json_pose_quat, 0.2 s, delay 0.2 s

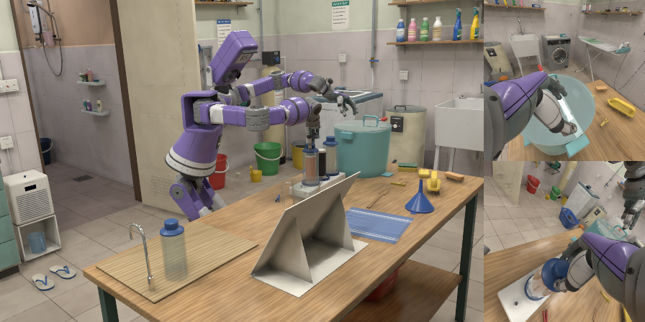R 494 -9 231, 0 0 -100, -3 100 0, 41, tips 15 16 125, 24 72 126, 6 72 125, -10 40 66. L 655 263 329, 46 -35 -82, -61 -80 0, 63, tips 15 -8 124, 24 -86 125, 6 -86 125, -10 -40 66. Base. Camera 756 -1975 742, -28 92 -28, 96 28 -5
{"right": {"position": [0.494, -0.009, 0.231], "rotation": [0.001, -0.017, 1.000, 0.000], "gripper": 0.041, "thumb": [0.015, 0.016, 0.125], "index": [0.024, 0.072, 0.126], "middle": [0.006, 0.072, 0.125], "ring": [-0.010, 0.040, 0.066]}, "left": {"position": [0.655, 0.263, 0.329], "rotation": [0.097, 0.904, -0.304, 0.285], "gripper": 0.063, "thumb": [0.015, -0.008, 0.124], "index": [0.024, -0.086, 0.125], "middle": [0.006, -0.086, 0.125], "ring": [-0.010, -0.040, 0.066]}, "base": [0.000, 0.000, 0.000]}

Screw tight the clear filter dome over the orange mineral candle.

{"right": {"position": [0.494, -0.009, 0.230], "rotation": [0.000, 0.139, 0.990, -0.001], "gripper": 0.023, "thumb": [0.016, 0.030, 0.123], "index": [0.023, 0.064, 0.125], "middle": [0.006, 0.066, 0.124], "ring": [-0.010, 0.041, 0.063]}, "left": {"position": [0.655, 0.263, 0.330], "rotation": [0.097, 0.904, -0.305, 0.284], "gripper": 0.064, "thumb": [0.015, -0.007, 0.124], "middle": [0.006, -0.085, 0.125]}}
